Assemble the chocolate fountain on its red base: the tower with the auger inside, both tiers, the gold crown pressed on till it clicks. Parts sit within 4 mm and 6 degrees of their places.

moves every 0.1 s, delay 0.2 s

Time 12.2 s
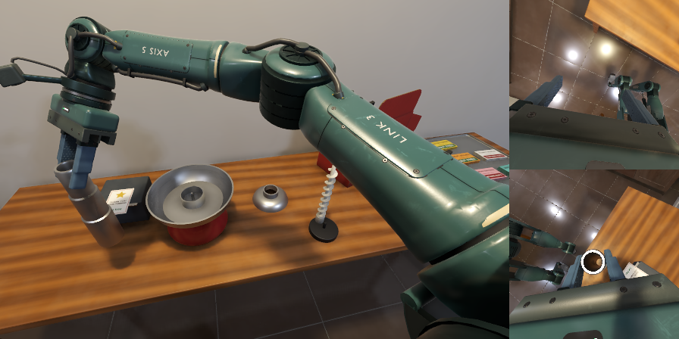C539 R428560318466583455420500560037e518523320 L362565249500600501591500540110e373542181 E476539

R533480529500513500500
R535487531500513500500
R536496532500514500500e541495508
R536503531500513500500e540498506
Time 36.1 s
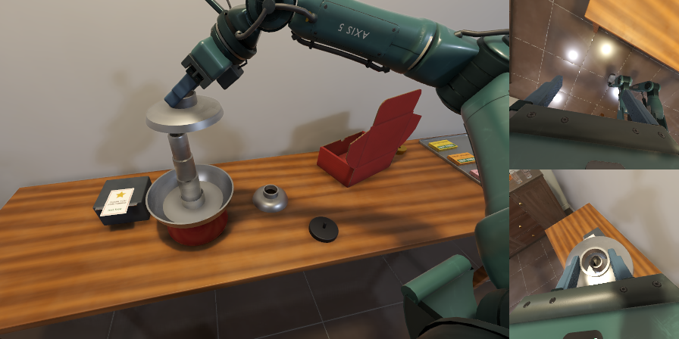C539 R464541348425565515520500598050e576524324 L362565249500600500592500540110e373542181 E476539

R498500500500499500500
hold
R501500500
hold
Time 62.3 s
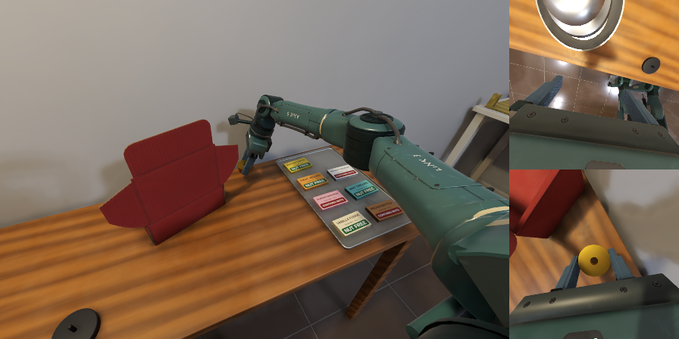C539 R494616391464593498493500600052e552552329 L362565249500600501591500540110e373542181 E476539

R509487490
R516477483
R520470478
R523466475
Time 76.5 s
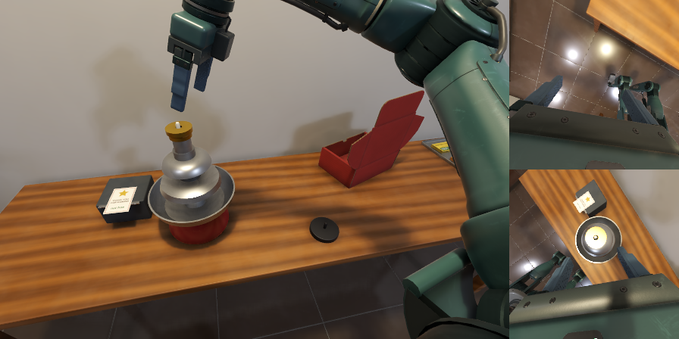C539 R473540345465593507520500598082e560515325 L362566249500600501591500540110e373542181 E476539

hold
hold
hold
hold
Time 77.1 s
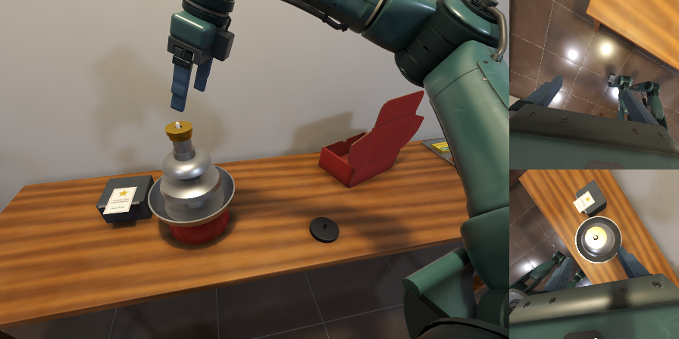C539 R473540345465593507520500598082e560515325 L362566249500600501591500540110e373542181 E476539

done
